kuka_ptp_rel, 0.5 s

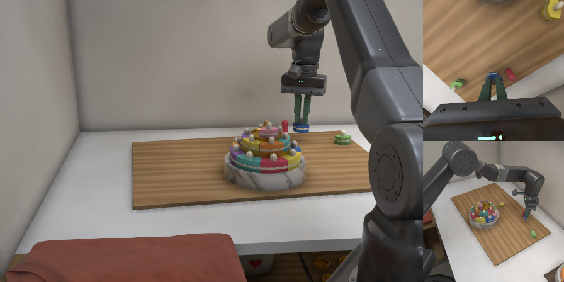R joints 46 64 43 0 72 -150, 498 -545 74, 0 0 -100, 97 24 0, 10. Torso joints 445. Base. Camera -46 599 462, 56 -76 -34, -80 -59 0

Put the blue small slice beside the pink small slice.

PTP_REL {A1 -5.51, A2 -15.98, A3 21.68, A4 -0.01, A5 -5.92, A6 32.82}
GRIP(0.0)
